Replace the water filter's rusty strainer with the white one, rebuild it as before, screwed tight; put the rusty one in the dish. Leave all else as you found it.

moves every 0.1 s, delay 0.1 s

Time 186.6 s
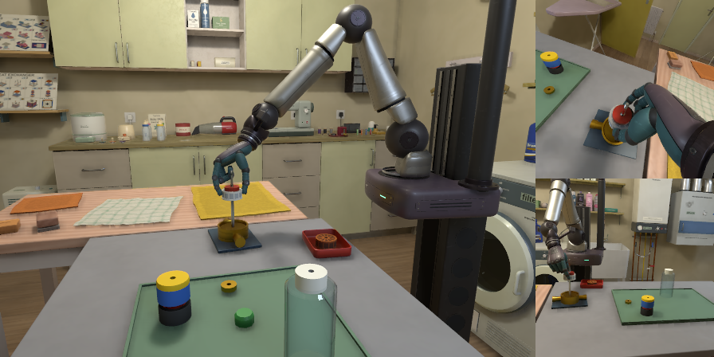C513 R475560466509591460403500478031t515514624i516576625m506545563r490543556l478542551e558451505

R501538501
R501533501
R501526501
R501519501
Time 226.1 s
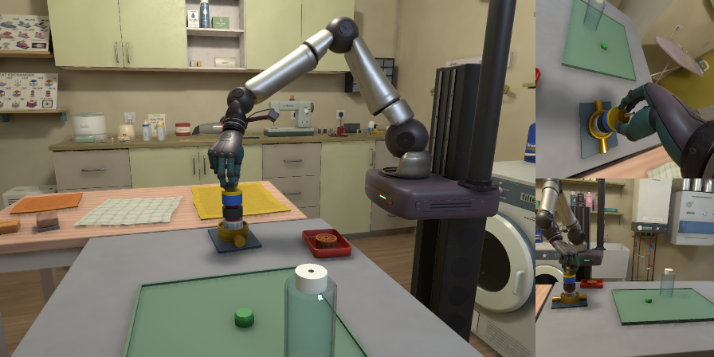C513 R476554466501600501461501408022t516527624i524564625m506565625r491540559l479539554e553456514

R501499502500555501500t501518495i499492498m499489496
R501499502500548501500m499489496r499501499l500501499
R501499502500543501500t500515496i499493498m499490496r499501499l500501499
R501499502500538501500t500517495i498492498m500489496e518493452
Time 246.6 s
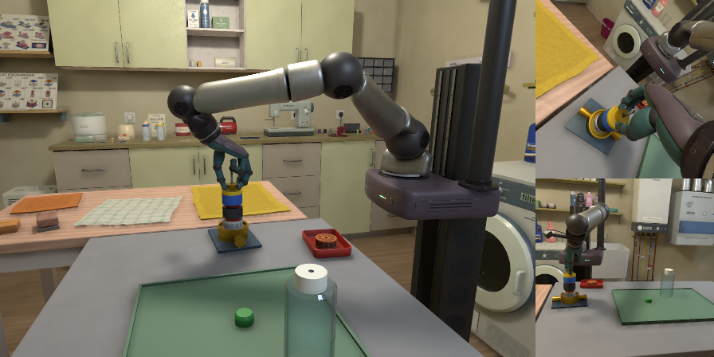C513 R476554466500600500590500543022t515528624i524565625m506564625r490543555l478542551e539488444

hold
R501500502500499500500t503515496i499493498m499493497
R501500502500496500500t501504499i500498499m500498499
R501500502500485500500t500498500i500501500m500501500
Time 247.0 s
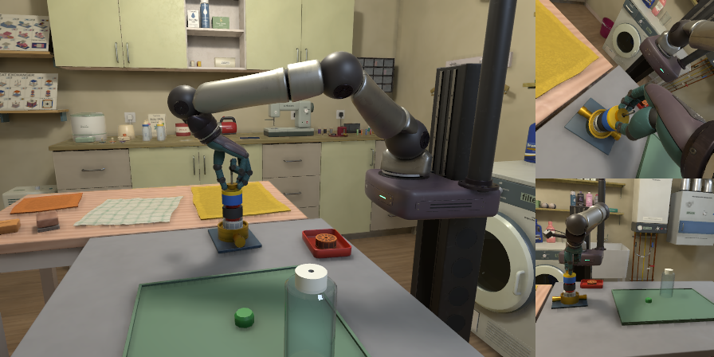C513 R476554466500600500590500543022t515528624i524565625m506564625r490543555l478542551e539488445

R501500502500472500500t500497500i500503500m501504500
R501500501500455500500t500495500i500506500m500506500
R501500501500441500500t500495499i500508500m500508500r500499502l500499501
R501499500501432500500i500508500m500508500r500498506l501498505
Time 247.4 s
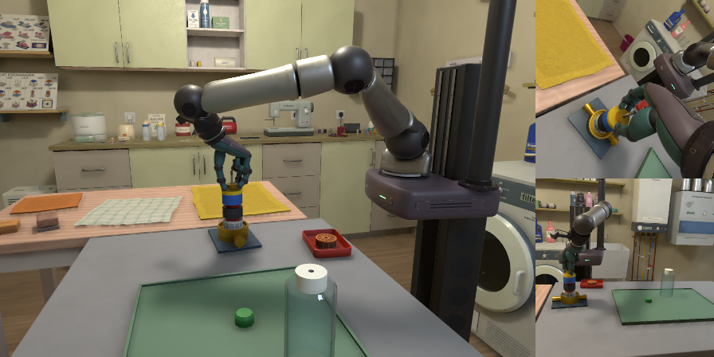C513 R476554466499600499571501571030t515523625i524568625m506568625r490543556l478542551e543486441

R501499501501428500500t500499500i499506501r500498505l500498504
R501499500501427500500i500500501m500504501r500498507
R502499500501426500500i500497501l500499505
R502499500501426500500m500498500r500499505
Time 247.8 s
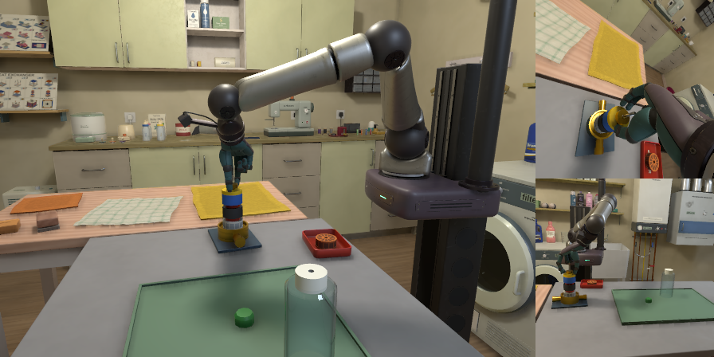C513 R476554466500600499499501600039t515521624i524575626m506575625r490540563l478539555e560474437

R502499500501426501500i500498499m500497500r500500502
R502500500501426501500r500500501
R502500499500428501500
R502499499500437501500
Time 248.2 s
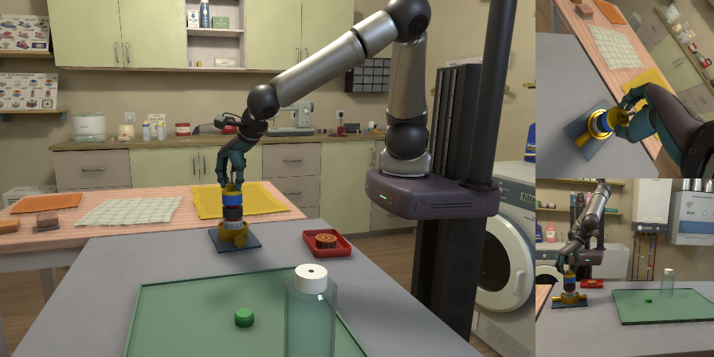C513 R476555466501600500425501567036t515521624i524572625m506573625r490540566l478539559e573459448

R502498499499448501500
R501498500499457501500
R501498500499461501500i500500501e490486558
R501498501500464501500m500499500
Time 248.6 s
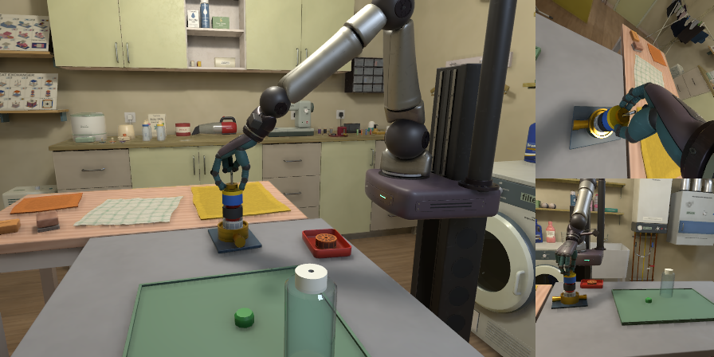C513 R476555466501600500401501513036t515522624i524572625m506573626r490540566l478539559e573448469

R501498501500466501500e489495553
R501498502500467501500
R501498502499468501500m500498499e487501550
R501498502499465501500
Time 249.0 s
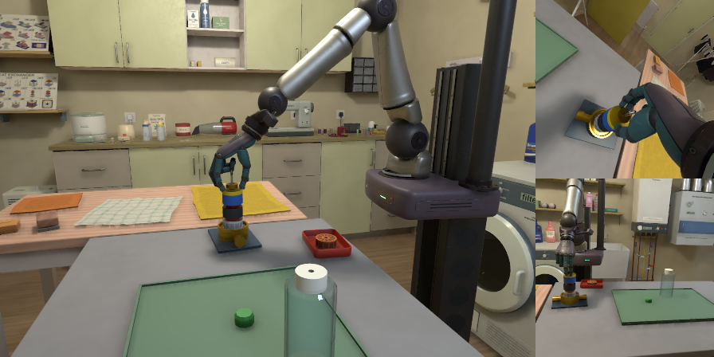C513 R476555466501600501403501475036t515522624i524572626m506573626r490540566l478539559e569446487

R501498501499461500500e482508549
R500498500499456500500i499500499
R501498500499450500500m501497500
R501498500499441500500
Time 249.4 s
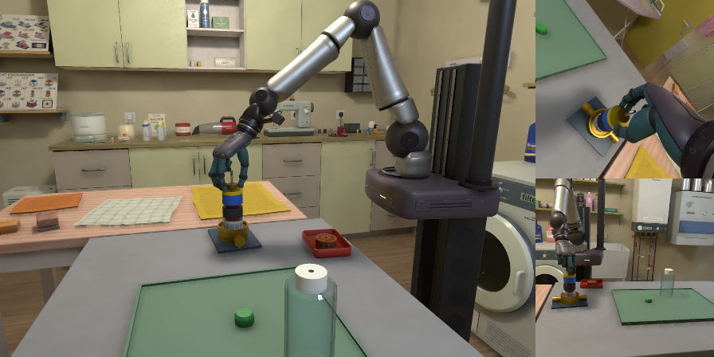C513 R476554466501600501423501436036t515521624i523572625m506573625r490540566l478539559e563448502

R501498501499434500500
R500499502498429500500i501500500
R500499502499427500500m499500500
R501500503499426500500m499501500
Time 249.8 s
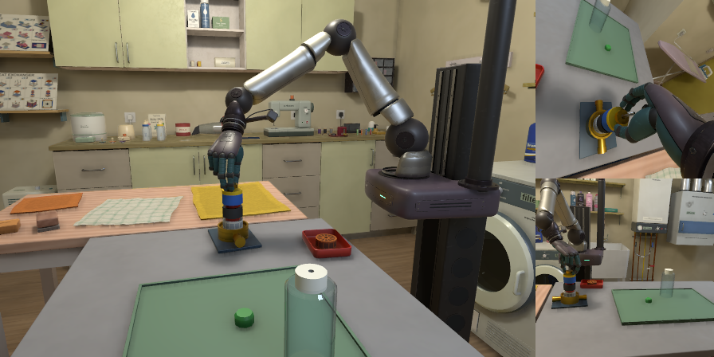C513 R476554465500600501486501401035t515521624i523572625m507570625r490540566l478539559e552457516

R501500502500426499500
R501501502501427499500m500501500
R501501502501427499500
R501501501501427499500
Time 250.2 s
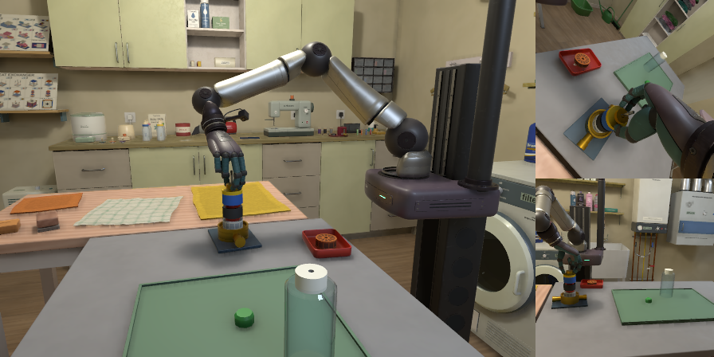C513 R476554466499600499563500422036t515521624i524572625m506572625r490540566l478539559e535472518

R501501501502431499500
R501500500502441499500
R502500500502456499500
R502499500502474499500
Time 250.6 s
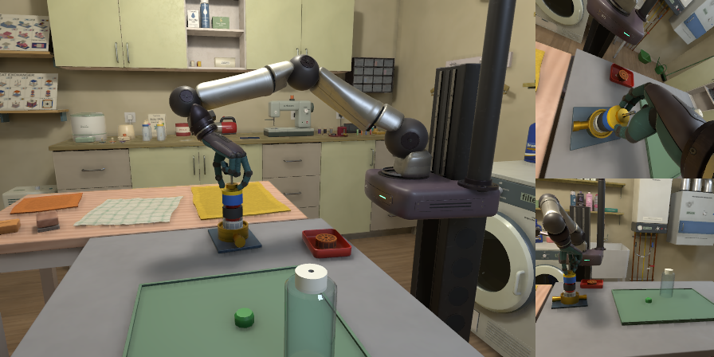C513 R476554466499600499599501485036t515521624i524572625m506572625r490540566l478539559e525482507

hold
hold
hold
hold
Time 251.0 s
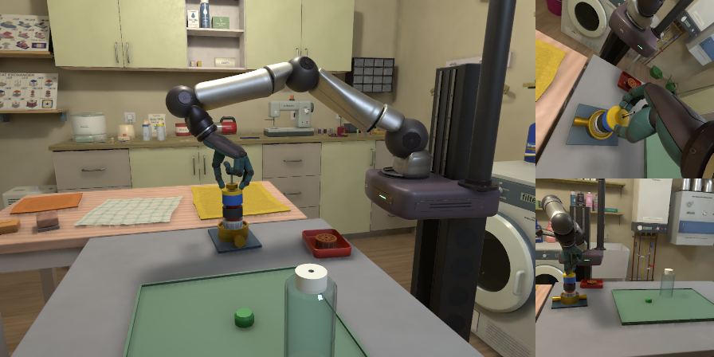C513 R476554466500600500600500501036t515521624i524572625m506572625r490540566l478539559e523483503

Rt500505500i500496500m500495500
R501500500500501500500
R500500500500503500500t500505500i500496500m500495500
R500499501500506500500t500505500i500496500m500495500
R501499501500516501500t500499500i500496500m500495500
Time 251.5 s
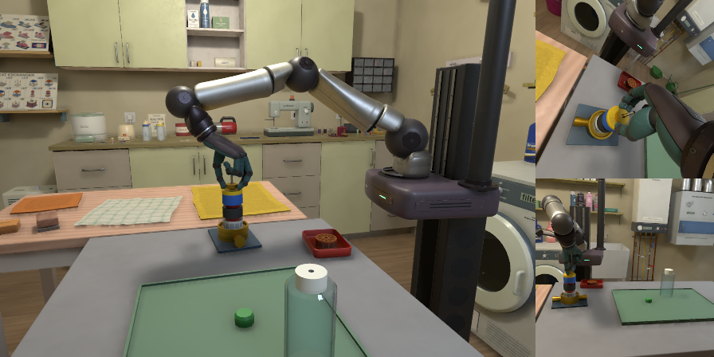C513 R476554466500600500600500500027t515525624i524568625m506567625r490540566l478539559e523484503

R501499501500529501500t500499500i500496501m500499500
R501499501500544501500t501506499i499499500m500497499
R500500501499556500500t501516496i499495498m500493497r500501498l501501498
R501499501499564500500t502524492i498491496m500489495r500500497e527473532
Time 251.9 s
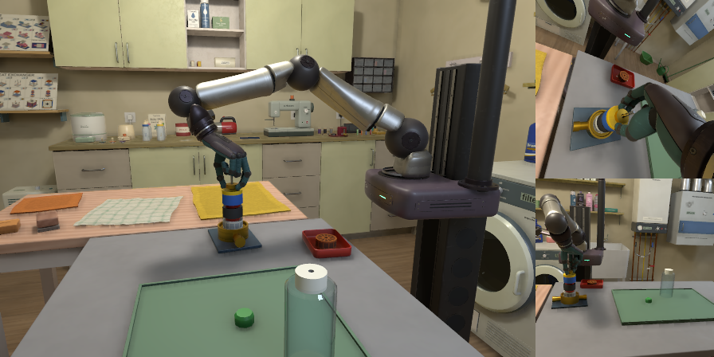C513 R476554466499600501596501473025t515525625i524566626m506566626r490540566l478539559e525482507

R501499501499568500500t502524492i498489496m499488495l501501497
R502499501499570500500i498489497m499487495r500500497
R502498501499570500500m499488495r500500497l500500498
R501498501499570500500l500500498
